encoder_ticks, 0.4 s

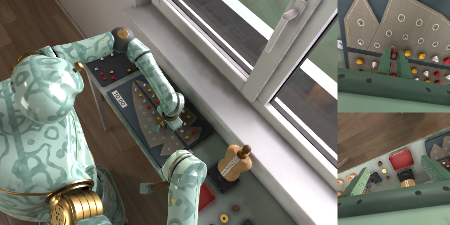R joints 147 71 -103 130 -106 130 -166, 342 -298 1094, 0 0 -100, 0 100 0, 110. L joints 103 9 -109 89 117 -86 114, 484 5 835, 0 2 -100, -18 98 2, 14. Torso joints 257. Base. Camera 202 -416 1847, 27 42 -87, 90 -44 7
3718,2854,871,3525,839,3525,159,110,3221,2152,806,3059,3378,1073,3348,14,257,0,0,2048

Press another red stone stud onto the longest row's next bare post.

3718,2854,872,3525,840,3525,159,110,3216,2149,807,3052,3372,1077,3344,0,257,0,0,2048
